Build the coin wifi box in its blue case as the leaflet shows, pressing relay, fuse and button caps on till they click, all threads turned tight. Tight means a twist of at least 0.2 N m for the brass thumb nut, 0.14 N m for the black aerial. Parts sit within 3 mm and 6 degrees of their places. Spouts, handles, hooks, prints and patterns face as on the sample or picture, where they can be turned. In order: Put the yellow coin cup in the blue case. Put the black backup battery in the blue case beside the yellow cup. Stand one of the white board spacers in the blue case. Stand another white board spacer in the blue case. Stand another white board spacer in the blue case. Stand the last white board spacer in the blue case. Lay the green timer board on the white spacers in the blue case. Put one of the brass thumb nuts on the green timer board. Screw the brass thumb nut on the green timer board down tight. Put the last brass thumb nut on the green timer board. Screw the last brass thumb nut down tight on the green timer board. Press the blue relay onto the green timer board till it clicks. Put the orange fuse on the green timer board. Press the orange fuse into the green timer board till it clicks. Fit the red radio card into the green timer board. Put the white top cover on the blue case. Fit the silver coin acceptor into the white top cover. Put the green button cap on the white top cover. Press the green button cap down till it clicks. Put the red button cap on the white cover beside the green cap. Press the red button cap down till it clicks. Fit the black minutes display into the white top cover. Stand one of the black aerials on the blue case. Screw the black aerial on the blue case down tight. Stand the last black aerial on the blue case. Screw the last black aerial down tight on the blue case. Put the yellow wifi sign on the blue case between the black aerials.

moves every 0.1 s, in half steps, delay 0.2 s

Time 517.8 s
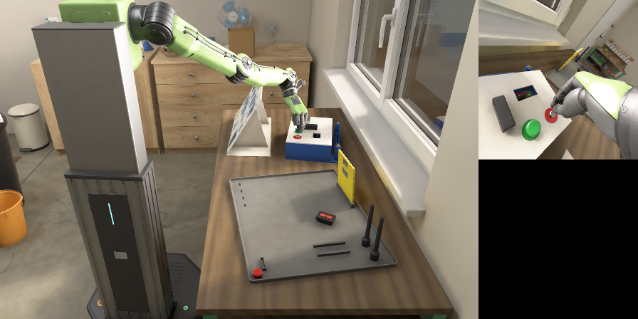C530 R563677621502600496537495407000t515545623i524553625m507554624r490542560e500606599

hold
hold
hold
hold
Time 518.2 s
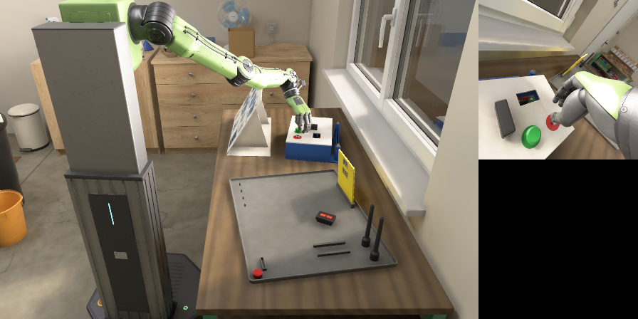C530 R566677620504600496543494410021t515529624i524565625m507565625r490540566e500607596

B500500495
B500500487
B500500476
R501500497 B500500467
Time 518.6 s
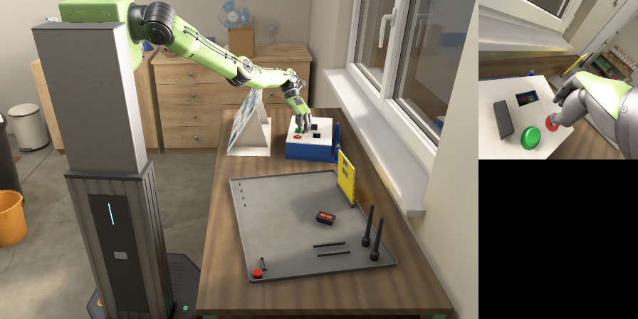C530 R566677618504600496542494410022t515528624i523565625m507565625r490540566e501607596

B500500457
R501500497 B500500449
R501500497 B500500441
B500500435
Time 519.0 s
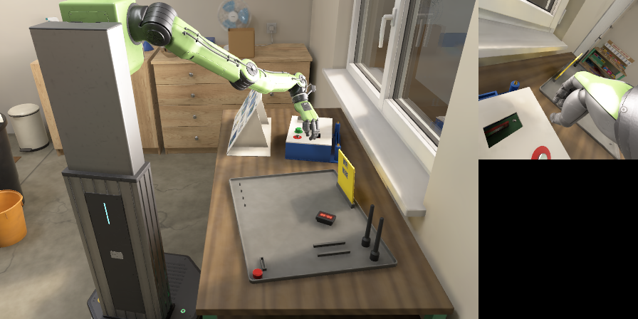C530 R572677600504600495533494406022t515528624i523565625m507565625r490540566e504607586

B500500429
B500500424
B500500420
R499500498 B500500417
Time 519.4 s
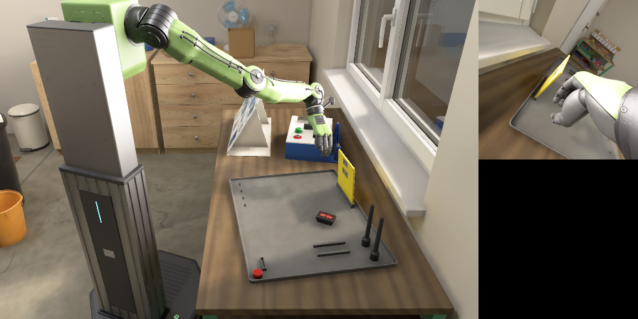C530 R578677564503600494514494401022t515528624i523565625m507565625r490540566e509607565

B500500416
B500500416
B500500416
B500500418
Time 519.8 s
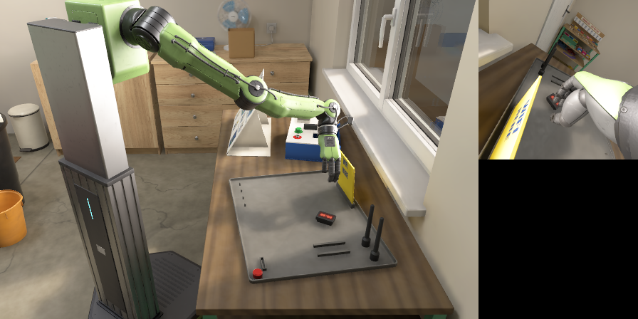C530 R576677520501600494490494401022t515528624i523565625m507565625r490540566e509607538

B500500422
B500500427
R499498502 B500500431
B500500438
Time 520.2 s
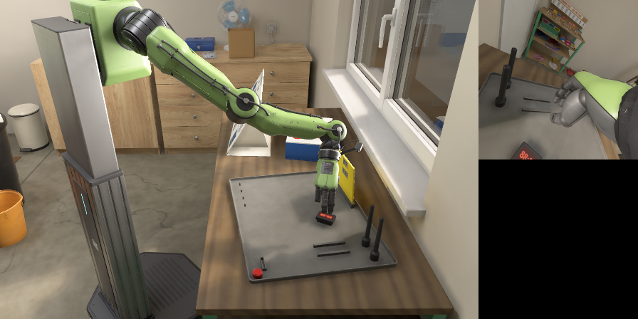C530 R564677478500600494467494406022t515528624i523565625m507565625r490540566e503607511

B500500446
R499498502 B500500454
B500500462
R501500504 B500500471
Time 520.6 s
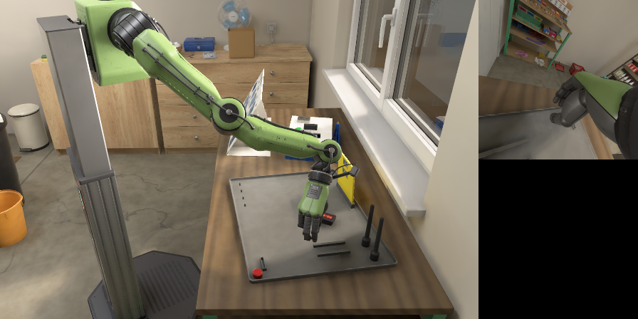C530 R549677450499600494451494413022t515528624i523565625m507565625r490540566e494607492

B500500481
hold
R502498502
hold
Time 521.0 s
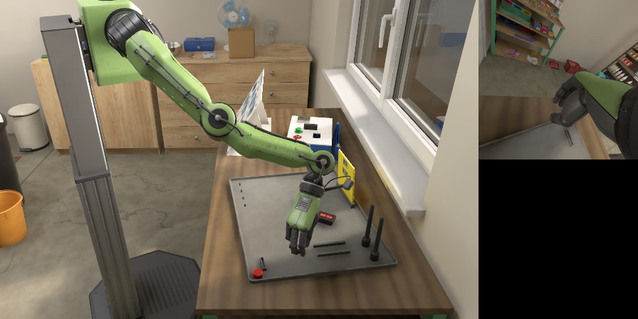C530 R541677439498600494444494417022t515528624i523565625m507565625r490540566e488607483

R500498502
hold
hold
R500502492498494500500
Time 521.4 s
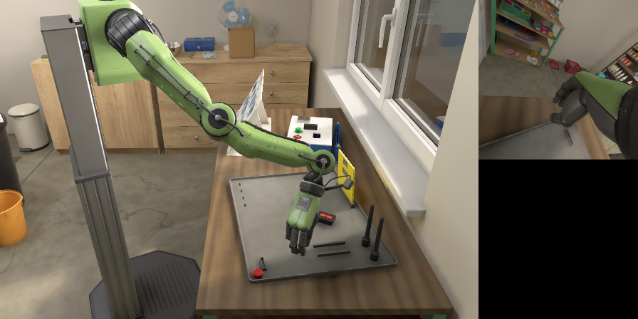C530 R541676439498600494445494417022t515528624i523565625m507565625r490540566e488607483

R501504484496486499500
R503506478494478499500
R503506476494472499500
R501508474494468501500
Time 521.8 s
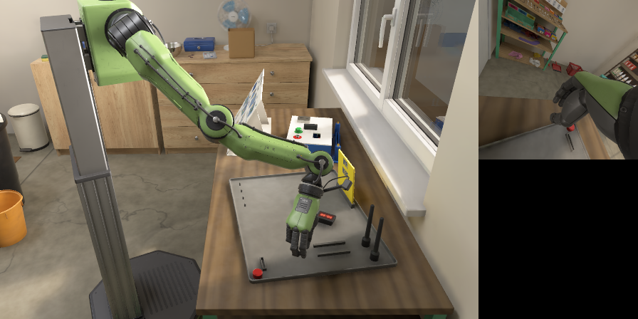C530 R541677437499600492450493414022t515528624i523565625m507565625r490540566e486608482

R501508474492466500500
R501510478492464500500
R501510484493464503500
R501510486493464503500
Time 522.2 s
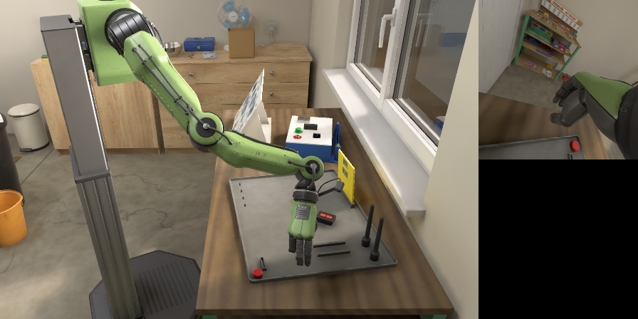C530 R542679432501599487472488405022t515528624i523565625m507565625r490540566e479611477

R500510490493464503500
R497510493493464505500
R496510497495464505500
R496510501495464505500
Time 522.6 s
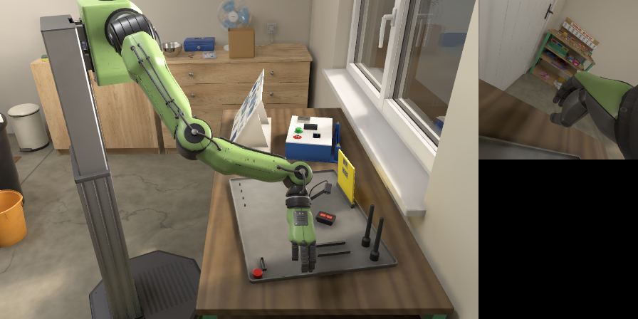C530 R542681429503599483498483401022t515528624i523565625m507565625r490540566e471613472

R495510505495464505500
R494510507495464505500
R492512511494464507500
R489512514496464507500
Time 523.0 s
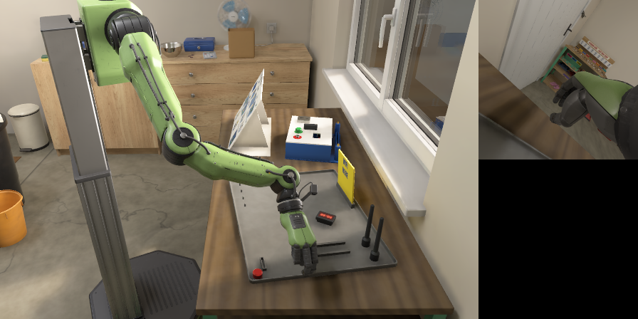C530 R541683429504598480524480405022t515528624i523565625m507565625r490540566e464614467

R489514516496464507500
R488514520496464507500
R485514523496464507500
R481512525498464508500
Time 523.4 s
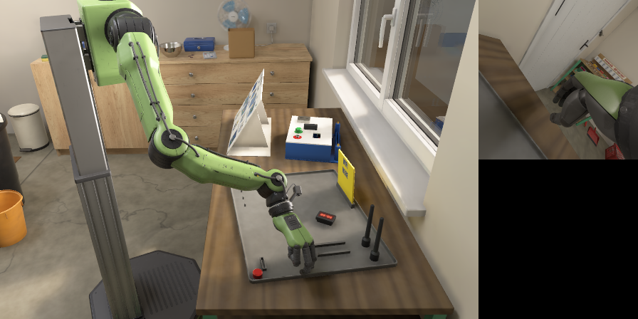C530 R538686432504597478549479416022t515528624i523565625m507565625r490540566e457613462

R478514526498464508500
R477516530498464508500
R475516532498464508500
R470514535500464508500
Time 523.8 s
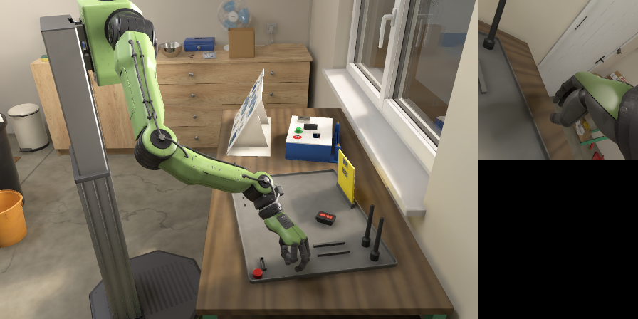C530 R534688437504597477571481432022t515528624i523565625m507565625r490540566e450611457

R468514536500464510500
R465516540500464510500
R461516541502466509500
R457514542502464509500
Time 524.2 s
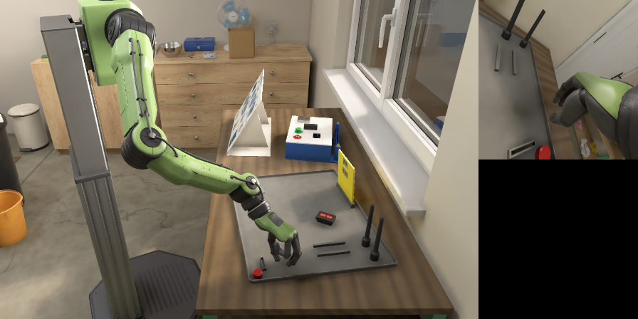C530 R528691444504597478587486453022t515528624i523565625m507565625r490540566e444608453

R454512544502464509500
R452512545504464509500
R448512546504464509500
R446510546504466509500
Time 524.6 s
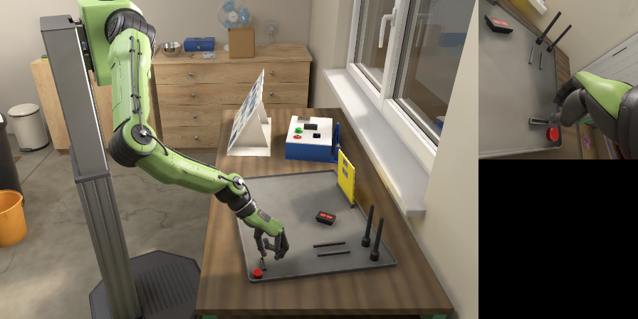C530 R520694453503598480597493477022t515528624i523565625m507565625r490540566e439604449

R446508544504470509500
R451504537505474507500
R457502532505476505500
R464500525505480505500
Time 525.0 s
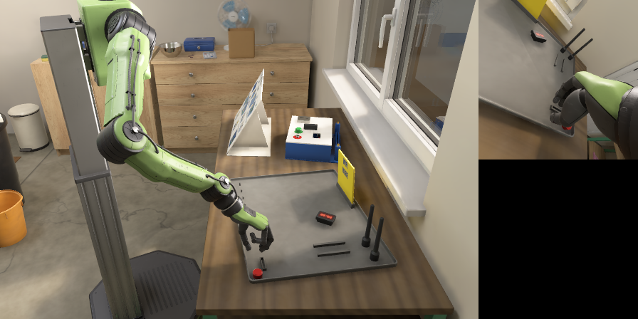C530 R509696462501599483600499501022t515528624i523565625m507565625r490540566e434600446

R472500519504486503500
R483500511502494502500
hold
hold
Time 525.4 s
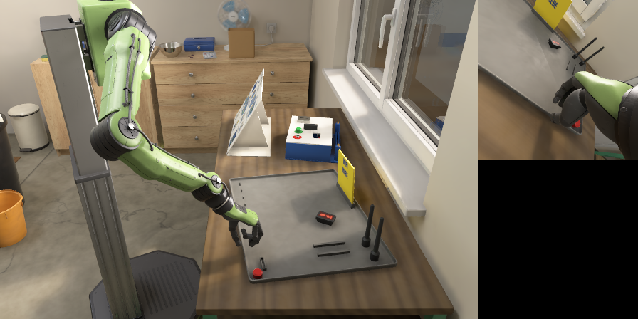C530 R503696467500599486599502514022t515528624i523565625m507565625r490540566e432597444

hold
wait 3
R500510498500500498500
R502522498
R500528498501500496500
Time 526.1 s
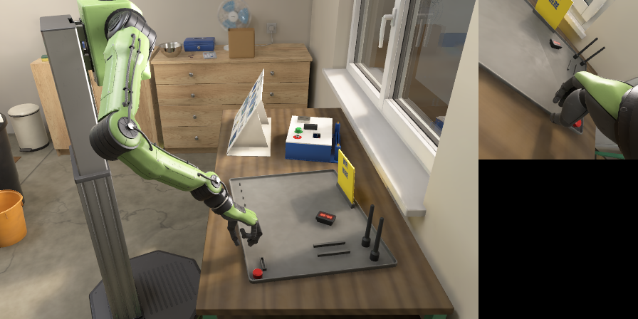C530 R502696467500599486599502513022t515528624i523565625m507565625r490540566e432597444

R500526500
R500522500
R502516500t500504500i500496500m500496500
R500510500t500505500m500495500
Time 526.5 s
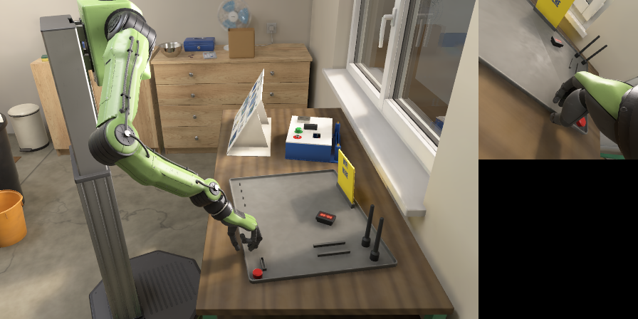C530 R502701467501599487599500513022t515528624i523565625m507565625r490540566e428603448

R500504500500500500500t500505500i500495500m500495500
Rt500504500i500495500m500495500
Rt500504500i500495500m500495500
Rt500504500i500495500m500495500
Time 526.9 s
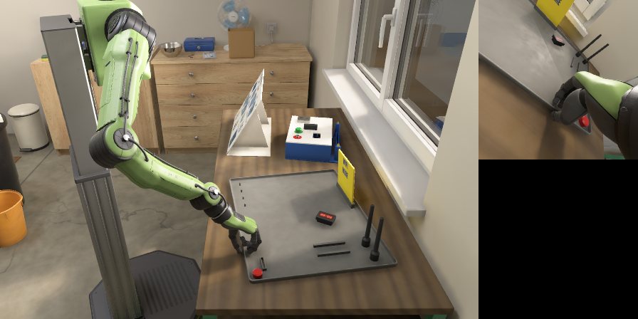C530 R503703467502599486599500514013t515532624i523561625m507561625r490540566e427605449

Rt500504500i500495500m500495500
R493502503t500499500i500494500m500495500
R491502506500502502500t500501500m500498500
R486502509502504502500t501511496i499496497m499496497r500500499
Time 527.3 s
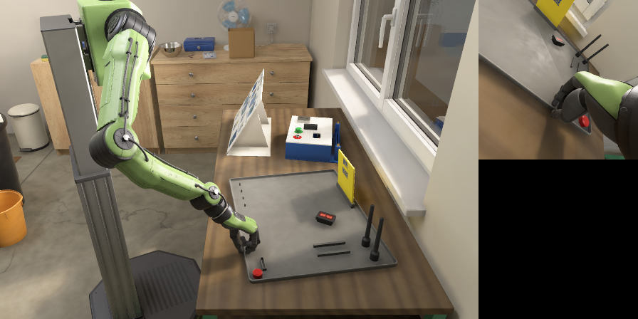C530 R503703467502599487599500514005t515536625i523556626m507555626r490540566e428605449

R483502511501504504500t502521492i498492496m499491495r500500497
R479500512499504504500t503528488i497489494m499488493
R478500516501504504500t503525489m499488493r500500497
R476500517501504504500t503525489i498487494m498487493r500500497
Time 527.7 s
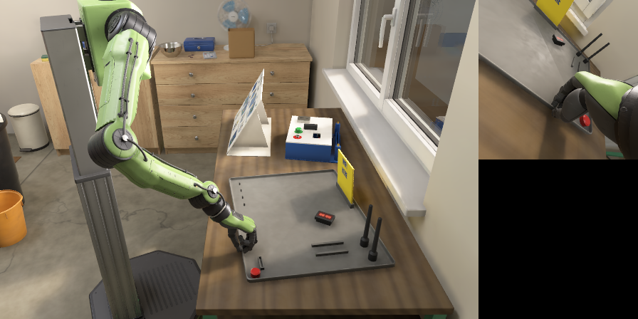C530 R501703469500599487599501512000t515538624i523553625m506553625r490540565e426606449

R474500519501504504500
R473500521501506504500r500501497
R474500519501506504500
R474500519501506504500i495489495r500501497
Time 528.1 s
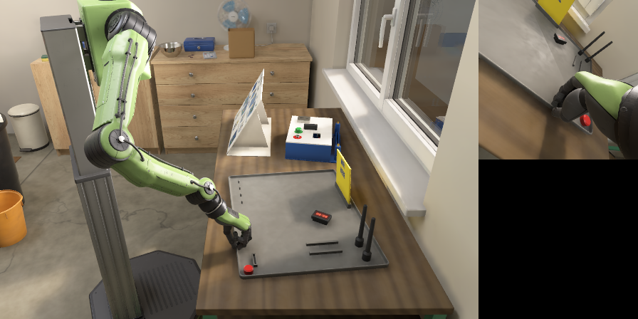C530 R496703472497599488600504509000t516539624i525552625m509552625r490540561e424606450

R474500519501504504500
R474500517501504504500
R476500516501504504500i498488494r500501498
R479500514501504504500
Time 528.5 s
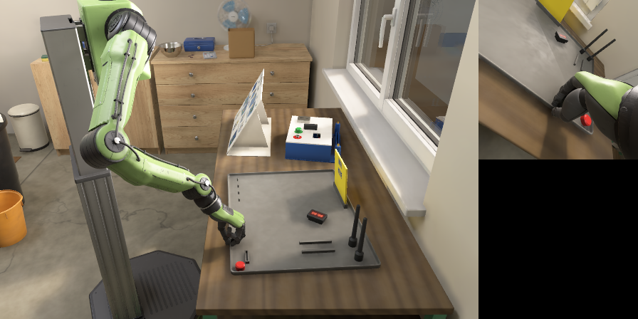C530 R491703476493599489600507505000t516539624i522553625m509552625r490541557e421607451

R483500513
R485500511502502502500
R486500509502502502500
hold
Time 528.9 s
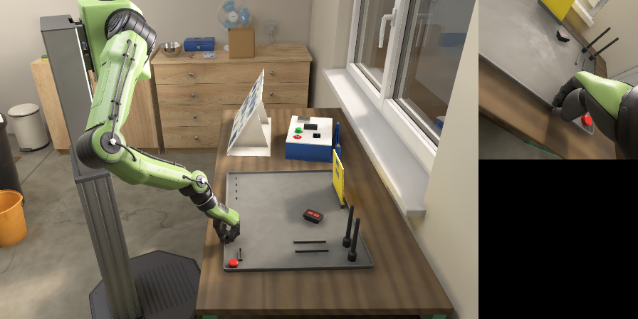C530 R487703479490599490599510503000t516539624i523553624m509552625r490542556e419607451

R495500503
hold
hold
Rt503526488i498489496r500501500
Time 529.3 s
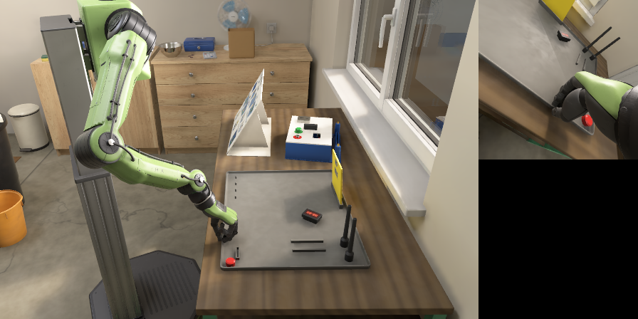C530 R486703480489599490599511502000t516539624i523552624m509552625r490542556e418608452

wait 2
Rt501514495i499494498m498493497
R498500500500502500500t499500500i500500499m500499500r500499500
Rt500499500i500502500m500502500
R498498500t500498500i500503500m500503500
R499488496t500497500i500504500m500504500
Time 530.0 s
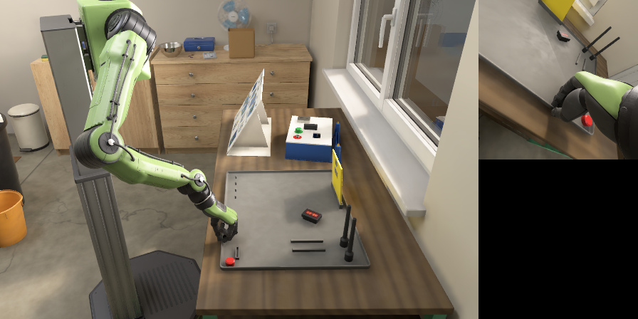C530 R486703480489599491599511501001t516537624i523553625m509553625r490543556e418608452

R502478490t500492500i500508500m501511500r500499502
R504474478t499485500i500516500m500517500r500499505
R506476469502502500500t499488500m499514500r500498508
R509484457504502501500m498508500
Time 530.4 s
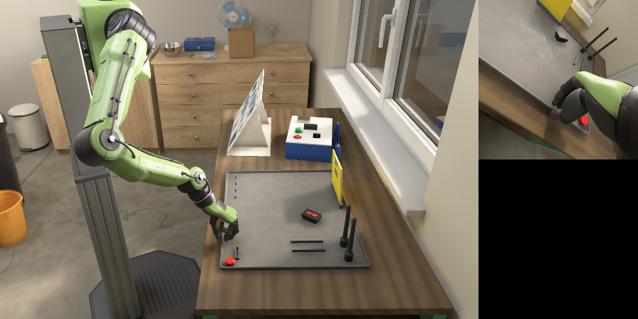C530 R486700479489599491599511501014t516532624i523560625m509561625r490542557e419605449

R512490451506502499500m498503500r500499505
R513494448506502499500
R515496448506502501500
R515498448506502501500
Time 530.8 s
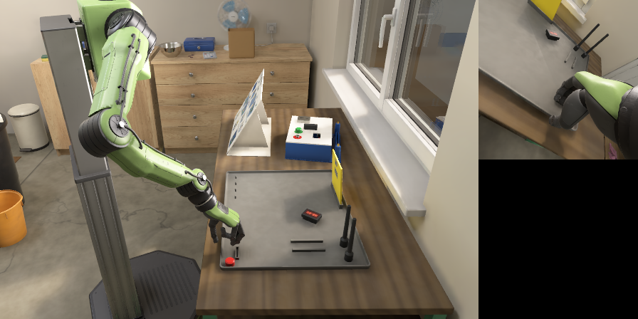C530 R488697470489599494599511500035t515522624i523572625m507572625r490540565e427594443

R514498450506502501500
R511498457r500500501
R509498467504500501500
R506498481
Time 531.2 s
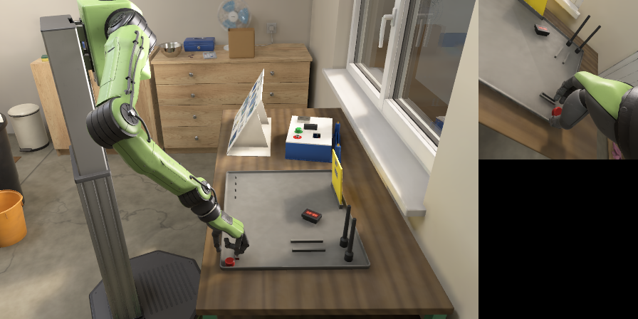C530 R491697459488599499599512499035t515521624i523572625m507573625r490540565e433587440

hold
R500500500
hold
hold
hold
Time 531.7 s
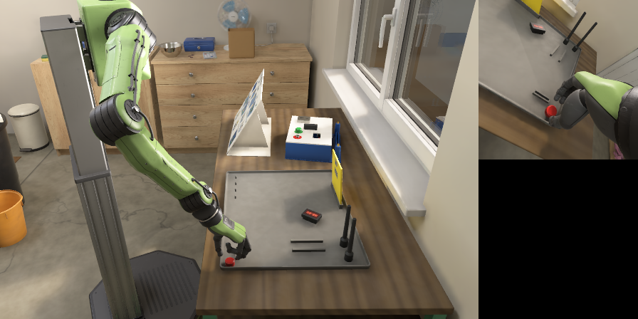C530 R492697456488599500599512499035t515521624i523572625m507573625r490540566e436585439

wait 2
R500508502503500496500
R502518502506500493500
R502522500506500493500
R502520500504500493500
R504516501
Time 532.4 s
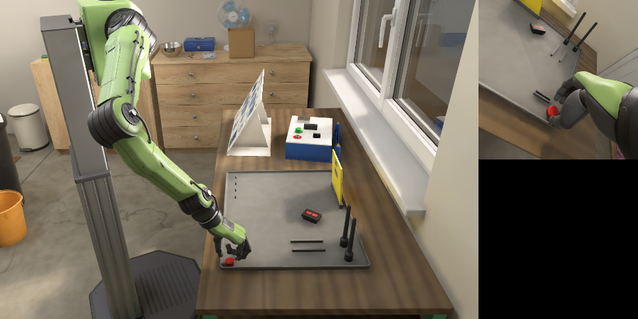C530 R492698456490599502599510500035t515521624i523572625m507573625r490540566e433588440

R506512501499500496500
R508510500499500496500
R510512500499500496500
R513514499499500496500
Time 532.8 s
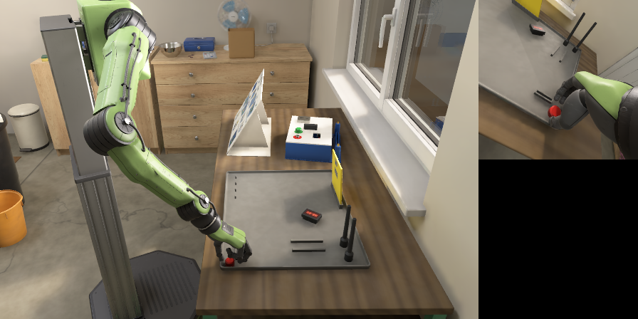C530 R493701456494600503600506500037t514520624i523572625m507573625r490540566e430593442

R515516497499502496500t502505500
R515518497497502495500t502508500
R517518497t502510499
R521520496499500494500t502513499
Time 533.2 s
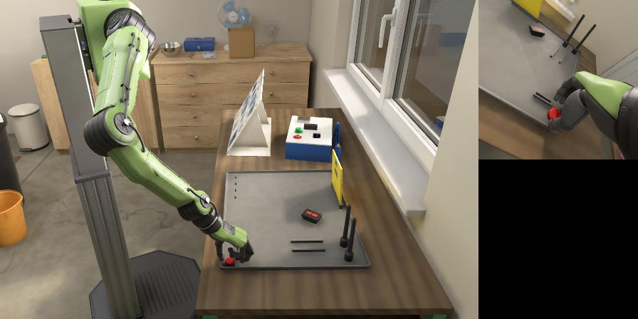C530 R494701456495600503600505500042t514514625i523572625m507573625r490540566e430594443

R524520495499502494500t502515499
R517520495t502519499
R511520496t501511499i500498500m499496500
Rt500504500i500497500
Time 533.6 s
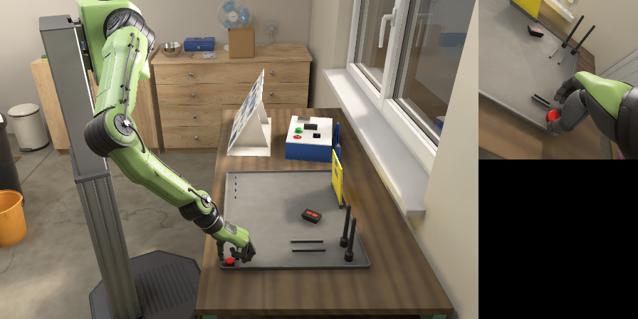C530 R496701456496600501600504499044t514513625i523572625m507573625r490540566e430595443

Rt499502500m500496500
Rt499502500i500497500m500496500
Rt499503500i500497500m500496500
Rt500498500m500501500
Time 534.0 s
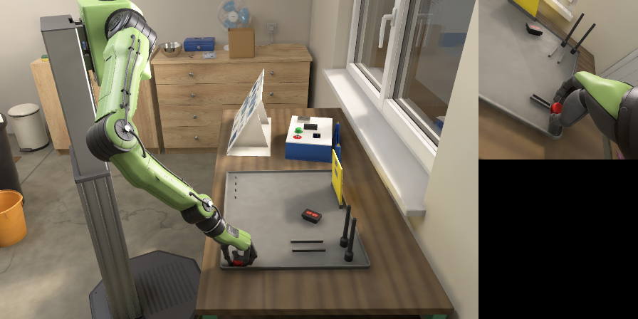C530 R497704456498600501600502499026t516527624i523569625m506569625r490540566e429598445

Ri500497500
Rt500499500i500497500
hold
Ri500497500
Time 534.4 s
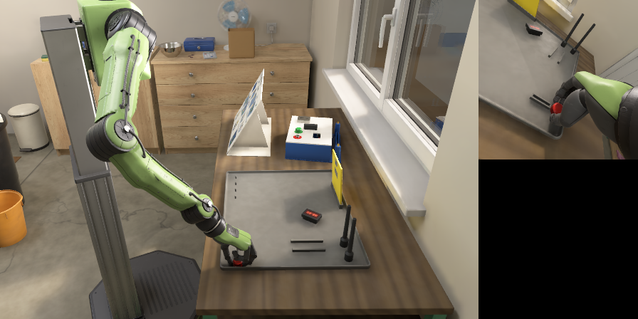C530 R498704456498600501600502499025t515526624i523566625m506568625r490540566e429598445

Ri500497500
Ri500497500
Rt500502500i500501500
Rt501509498i500498499m500497499r500500499
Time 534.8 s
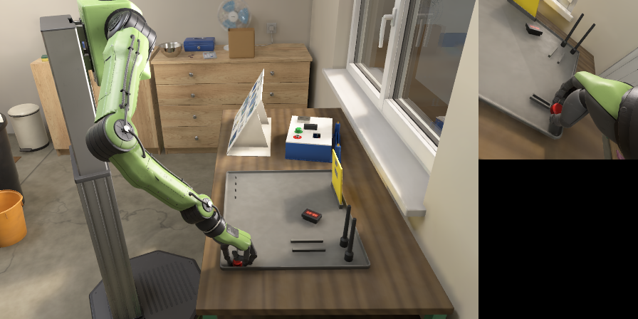C530 R497704456498600501600502499025t515526624i523563625m506568625r490540566e429598445

Rt501517496i499494498m500493498r501500497
Rt502519494i499491497m500491497
Rt501514496m500494498r500500497
Rt501514496i499490497m499492498r500500497
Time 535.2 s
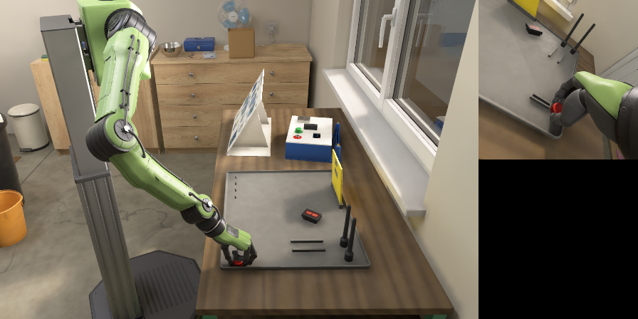C530 R497704456498600501600502499021t515529624i524563625m506567624r490540565e429598445

Rt501515496r500500497
Rr500500497
Rt502516495r500501497
hold
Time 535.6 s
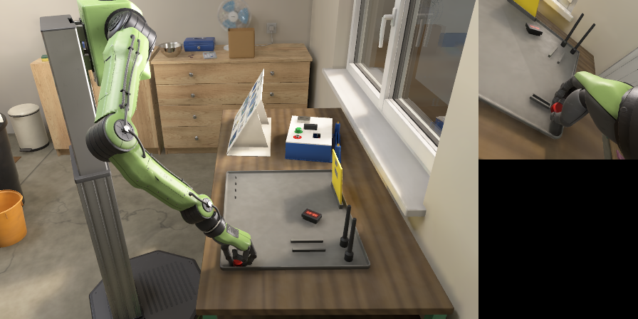C530 R497704456498600501600502499019t515530624i524562625m506566625r490540561e429598445

Rt502517494r500501498
Rt502518494i498491497m500492497r500501498
R500496500
R503484496497502504500
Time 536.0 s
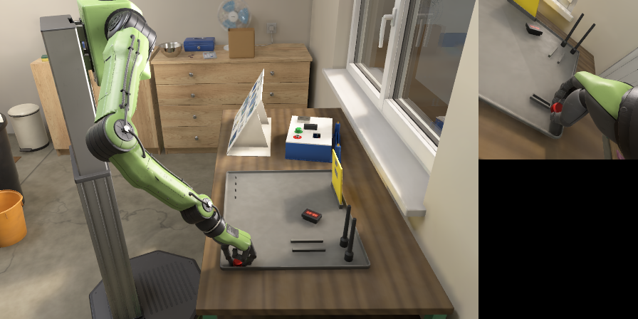C530 R497704456498600501600502499019t515530624i524562625m506566625r490541558e429598445

R507470493495504505500r500501499
R517464485491512504500
R529464477487520503500
R534468474486522499500
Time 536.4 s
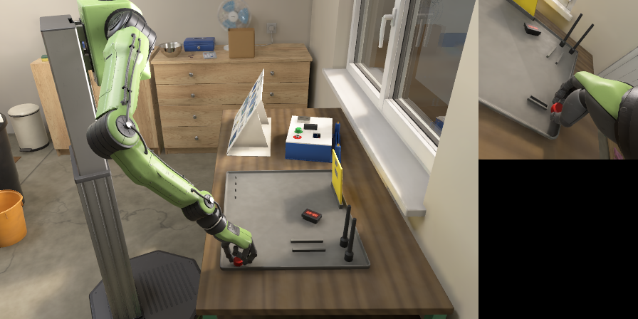C530 R498701455496600499600504497019t515530624i524562625m506566625r490542556e431594443

R536472475487522495500
R531478478489518496500
R524482483491514494500
R515490489
